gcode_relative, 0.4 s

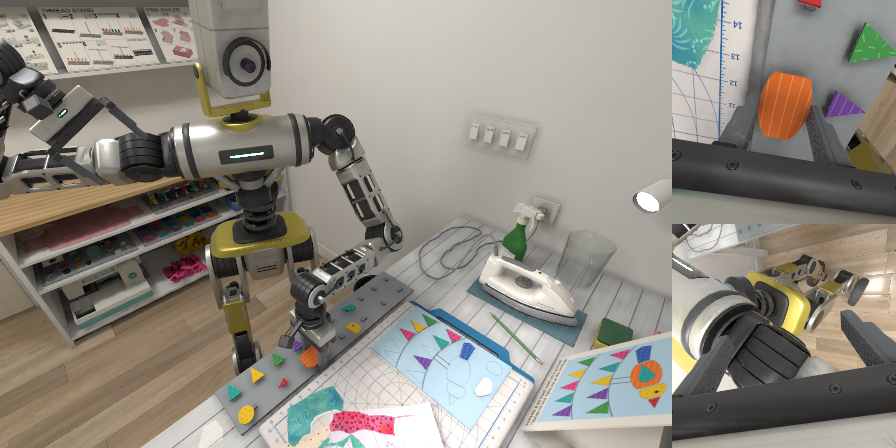R 127 -242 1264, -8 55 -83, 48 -71 -52, 110. L 344 74 796, 1 0 -100, -90 -44 -1, 49. Base. Camera 832 -7 1489, -81 24 -54, 29 96 -2

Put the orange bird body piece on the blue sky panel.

T2 G91 G1 X31.8 Y70.6 Z23.5 A-0.4 B0.2 C3.2 S44.1
